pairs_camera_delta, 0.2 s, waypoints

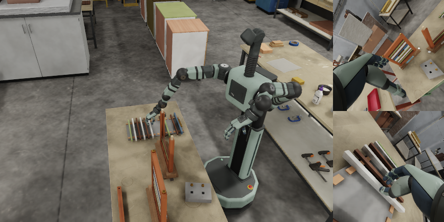R -129 103 2113, -4 80 60, -97 10 -20, 16, tips 12 25 105, 20 54 105, 5 53 105, -8 34 55. L 328 110 1258, -1 79 61, 98 -13 18, 81, tips 13 10 103, 18 -89 104, 3 -89 105, -11 -90 102. Base. Camera 1422, 2 -79 -61

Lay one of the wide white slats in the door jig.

R: position x=+0 y=+2 z=+2 grip=+1 thumb thumb_x=+0 thumb_y=+0 thumb_z=+0 index index_x=+0 index_y=+0 index_z=+0 ring ring_x=+0 ring_y=+0 ring_z=+0 | L: position x=+0 y=+0 z=+0 | base forward=+0 left=+0 turn_left=+0.0
